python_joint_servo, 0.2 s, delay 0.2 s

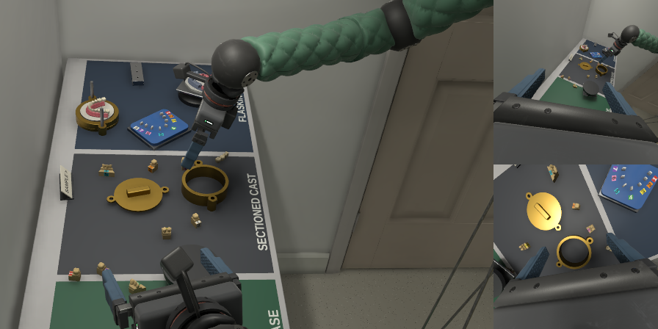R joints 15 40 -30 111 29 -89 52, 695 -318 104, 29 -8 -95, -28 -96 0, 110. L joints 21 31 -13 103 -89 69 -53, 783 191 327, 26 -90 -36, -96 -27 -2, 110. Torso joints 945. Camera 813 713 948, -16 -74 -65, -99 12 11
right.servo_j([0.269, 0.702, -0.530, 1.933, 0.502, -1.558, 0.902])
right.gripper.move(0.110)
left.servo_j([0.374, 0.545, -0.231, 1.802, -1.550, 1.207, -0.928])
left.gripper.move(0.110)
torso.move(0.945)

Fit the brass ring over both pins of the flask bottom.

right.servo_j([0.224, 0.645, -0.556, 1.924, 0.400, -1.580, 1.058])
left.servo_j([0.374, 0.545, -0.232, 1.801, -1.550, 1.207, -0.929])
